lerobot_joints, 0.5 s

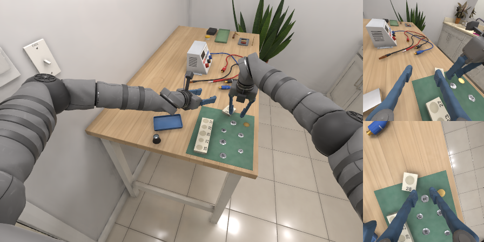R joints 78 6 -80 41 -141 95 17, 732 -92 46, 17 -3 -99, -18 -98 0, 34. L joints 81 33 -107 89 14 -31 -84, 742 59 105, 79 -45 -42, -50 -87 -1, 64. Camera 98 18 605, 67 16 -72, 23 -97 0
{"right_j1.pos": 77.6, "right_j2.pos": 5.7, "right_j3.pos": -79.6, "right_j4.pos": 40.9, "right_j5.pos": -140.9, "right_j6.pos": 95.3, "right_j7.pos": 17.2, "right_grip.pos": 27, "left_j1.pos": 81.1, "left_j2.pos": 33.2, "left_j3.pos": -106.5, "left_j4.pos": 89.1, "left_j5.pos": 13.7, "left_j6.pos": -31.1, "left_j7.pos": -84.3, "left_grip.pos": 52}

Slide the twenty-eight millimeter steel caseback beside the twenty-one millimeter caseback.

{"right_j1.pos": 75.8, "right_j2.pos": 3.8, "right_j3.pos": -79.3, "right_j4.pos": 37.1, "right_j5.pos": -140.7, "right_j6.pos": 92.3, "right_j7.pos": 16.9, "right_grip.pos": 8, "left_j1.pos": 81.1, "left_j2.pos": 33.2, "left_j3.pos": -106.5, "left_j4.pos": 89.1, "left_j5.pos": 13.6, "left_j6.pos": -31.1, "left_j7.pos": -84.3, "left_grip.pos": 52}
